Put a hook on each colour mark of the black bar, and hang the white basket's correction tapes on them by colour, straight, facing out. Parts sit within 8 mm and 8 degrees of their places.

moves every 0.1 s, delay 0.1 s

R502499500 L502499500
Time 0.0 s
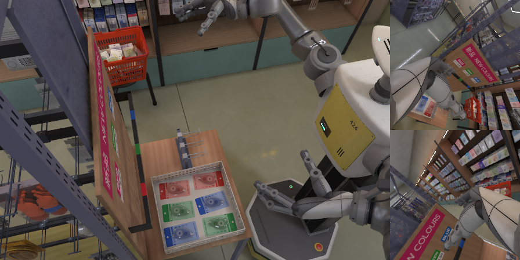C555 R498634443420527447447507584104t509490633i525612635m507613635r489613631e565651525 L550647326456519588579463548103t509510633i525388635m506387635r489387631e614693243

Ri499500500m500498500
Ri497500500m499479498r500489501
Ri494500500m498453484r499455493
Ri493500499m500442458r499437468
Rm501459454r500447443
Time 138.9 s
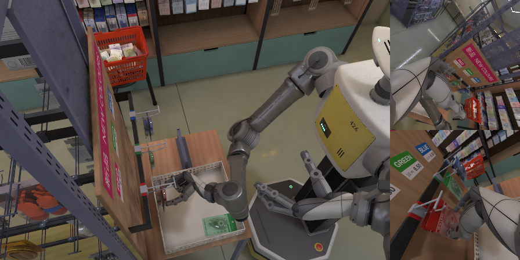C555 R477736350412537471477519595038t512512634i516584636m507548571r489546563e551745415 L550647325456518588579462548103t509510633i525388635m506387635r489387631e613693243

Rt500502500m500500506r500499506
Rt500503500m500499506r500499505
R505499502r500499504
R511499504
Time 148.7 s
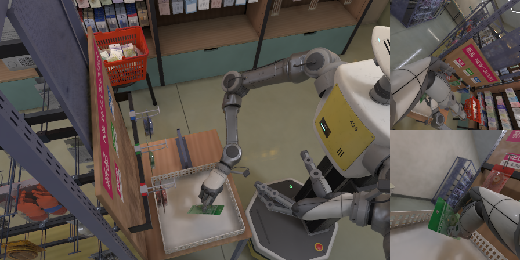C555 R512782356470580448443441443026t513519634i517574635m507548568r489547560e552747483 L550647325456519588579462548103t509510633i525388635m506387635r489387631e614693243

R494489507487514496500
R494488508487515496500
R495487508487515496500
R495487508488515496500e520518493
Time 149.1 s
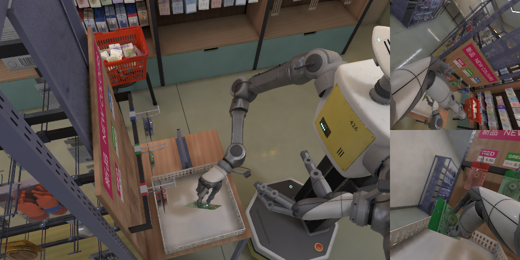C555 R509777359463571440429437468026t513519634i517574635m507548568r489547560e563757483 L550647325456519588579462548103t509510633i525388635m506387635r489387631e614693243

R495487508488515496500
R494487509488515496500
R495486509488515496500
R495485509489515496500
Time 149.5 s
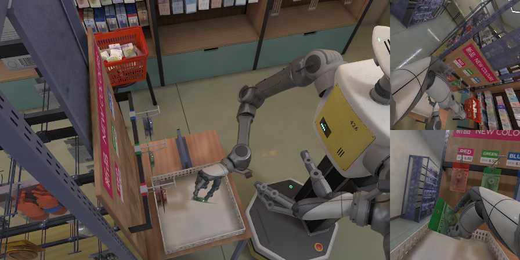C555 R506771362454563437421439496026t513519634i517574635m507548568r489547560e571764478 L550647325456519588579462548103t509510633i525388635m506387635r489387631e614693243

R495485510489515496500e513512485
R495485510489515495500
R494484510489515495500
R494483510489515495500
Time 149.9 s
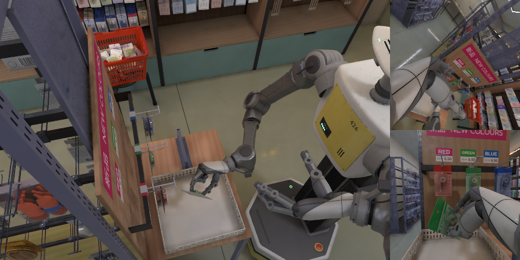C555 R503764366445556438419446523026t513519634i517574635m507548568r489547560e577769472 L550647325456519588579462548103t509510633i525388635m506387635r489387631e614693243

R494483511489515495500
R495483511488515495500e508508477
R494483512488515494500
R494482512489514494500
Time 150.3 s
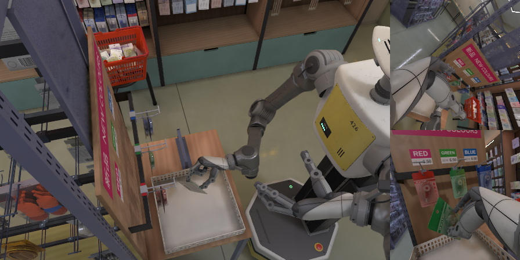C555 R500757371436551442423459549026t513519634i517574635m507548568r489547560e582773462 L550647325456518588579462548103t509510633i525388635m506387635r489387631e614693243

R493481512489514494500
R493480513489514494500e493498478
R493480514489514494500e479492486
R492480514488514494500e472488489
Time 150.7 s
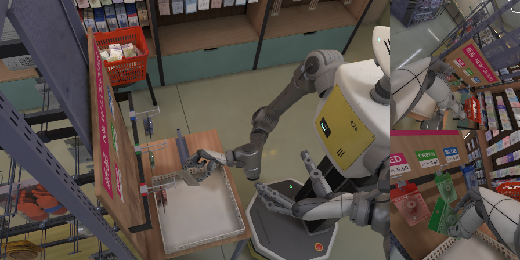C555 R496749376429548448432476570026t513519634i517574635m507548568r489547560e580772454 L550647325456518588579462548103t509510633i525388635m506387635r489387631e614693243

R491479514488514493500e471487489
R491478515488514493500e478489483
R491478515488513493500e487493476
R491478515488513493500e491494472
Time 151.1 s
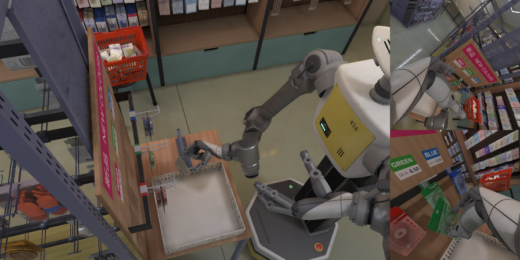C555 R491740384424546455449500586026t513519634i517574635m507548568r489547560e571769448 L550647325456519588579462548103t509510633i525388635m506387635r489387631e614693243

R490479514488513494500e491493472
R489481513489512495500
R490486509491509496500
R493491505494506497500
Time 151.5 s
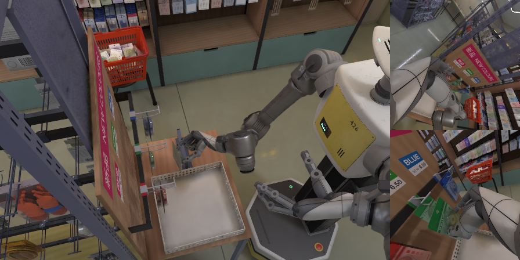C555 R487732388421545460463516592026t513519634i517574635m507548568r489547560e568766437 L550647325456518588579462548103t509510633i525388635m506387635r489387631e614693243

R496495503497504499500
R499498502499502500500
hold
hold
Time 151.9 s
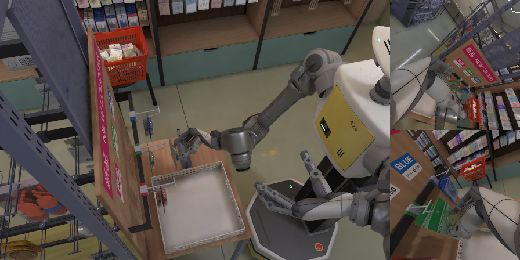C555 R485731389420545462468521592026t513519634i517574635m507548568r489547560e567765435 L550647325456518588579462548103t509510633i525388635m506387635r489387631e614693243

R495499502499501500500
R490499502499502499500
R488500501499501499500
R490501500
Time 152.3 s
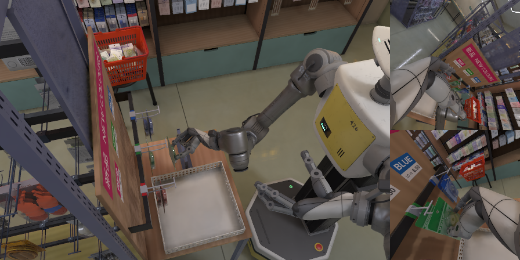C555 R482731389419546463470522593026t513519634i517574635m507548568r489547560e566764434 L550647325456519588579462548103t509510633i525388635m506387635r489387631e614693243

R492501500
R494501500e495497502
R496502500
R496502500
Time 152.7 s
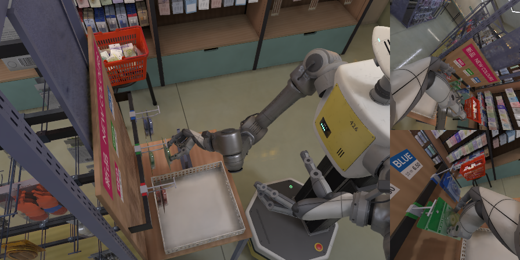C555 R478732389419546462470523593026t513519634i517574635m507548568r489547560e564763434 L550647325456518588579462548103t509510633i525388635m506387635r489387631e614693243

hold
hold
hold
R496501500
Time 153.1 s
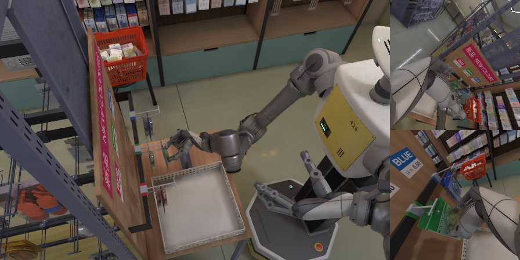C555 R477733388419546462470523593026t513519634i517574635m507548568r489547560e564763434 L550647325456518588579462548103t509510633i525388635m506387635r489387631e614693243

R491504499500501501500
R487503497500504503500
R486502497500506505500
R488501497500506505500
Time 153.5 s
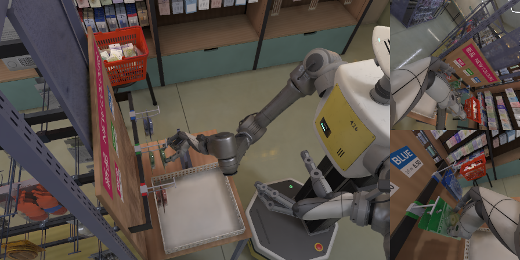C555 R472734387417543466473522594026t513519634i517574635m507548568r489547560e562761433 L550647325456519588579462548103t509510633i525388635m506387635r489387631e614693243

R492501498500504504500
R496501499500502502500
R498503501
hold
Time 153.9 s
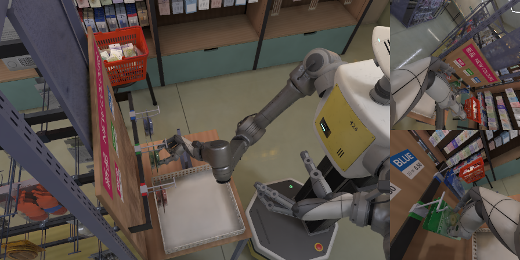C555 R469735386413540470477520595026t513519634i517574635m507548568r489547560e562761431 L550647325456518588579462548103t509510633i525388635m506387635r489387631e614693243

hold
hold
Rt502509499i501492499
Rt500503500i500497500
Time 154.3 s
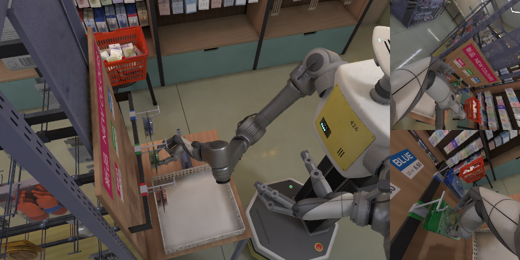C555 R468735386413540470476520595026t513519634i517574635m507548568r489547560e562761431 L550647325456518588579462548103t509510633i525388635m506387635r489387631e614693243

Rt500499500i500501500
hold
Rt500499500
Ri500501500
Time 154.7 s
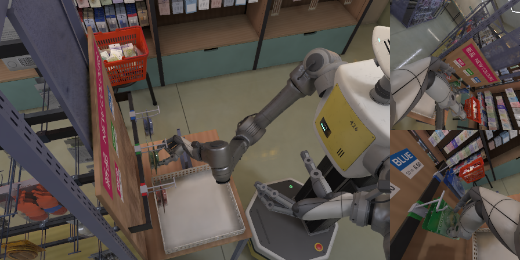C555 R468735386413540470477520595029t513517634i517576635m507548568r489547560e562761431 L550647325456519588579462548103t509510633i525388635m506387635r489387631e614693243

Rt500497500i500503500
Rt499494500i500510500m500499503r500498503
Rt499495500m500500506r500497507
Rt500499500m500500506r500497507
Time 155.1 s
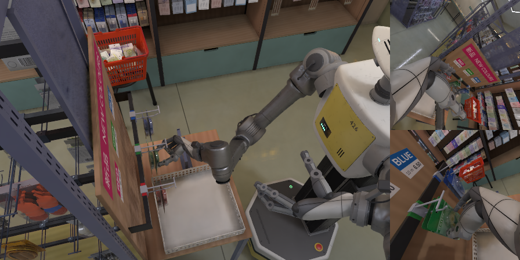C555 R468735386413540470477520595037t512512634i517584635m507547571r489545563e562761431 L550647325456518588579462548103t509510633i525388635m506387635r489387631e614693243

R502499502t500502500m500500507r500499506
R506499503t501503500m500500506r500500504e499500503
R512499504r500500503
R520499507m500500503
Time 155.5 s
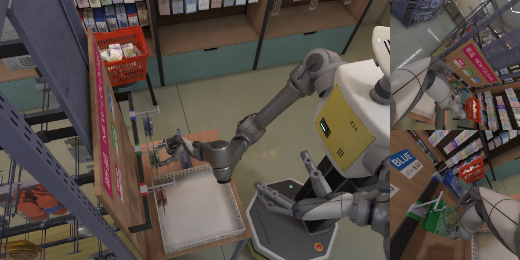C555 R471735387413540470477520595036t513515634i517586635m507547579r489544570e563761433 L550647325456518588579462548103t509510633i525388635m506387635r489387631e614693243

R527499510
R533499516r500500501e516512511
R536499520e517513514
R533500520e517512513
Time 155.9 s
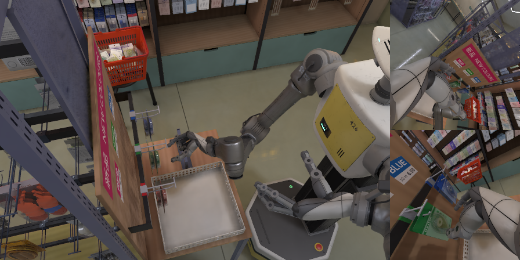C555 R484735393413540470476520595036t513515634i517586635m507547580r489544571e570767437 L550647325456518588579462548103t509510633i525388635m506387635r489387631e614693243

R528500518500501500500e515510511
R521500513
R514500509
R507499505
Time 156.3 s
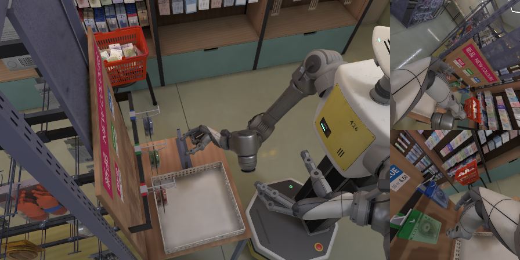C555 R493735398413540470477520595035t513515634i517586635m507547580r489544571e576770441 L550647325456518588579462548103t509510633i525388635m506387635r489387631e614693243

hold
hold
hold
hold
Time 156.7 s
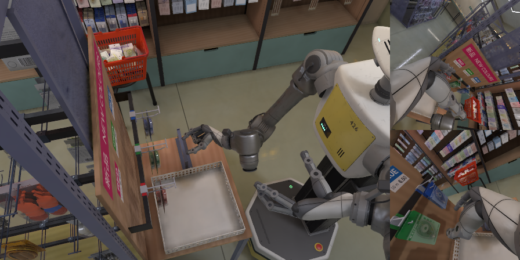C555 R494735398413540471477520595035t513515634i517586635m507547580r489544571e576771441 L550647325456518588579462548103t509510633i525388635m506387635r489387631e614693243

hold
hold
hold
hold
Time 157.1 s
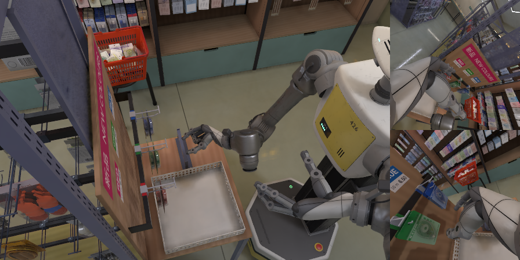C555 R494735398413540471477520595035t513515634i517586635m507547580r489544571e576771441 L550647325456518588579462548103t509510633i525388635m506387635r489387631e614693243

done
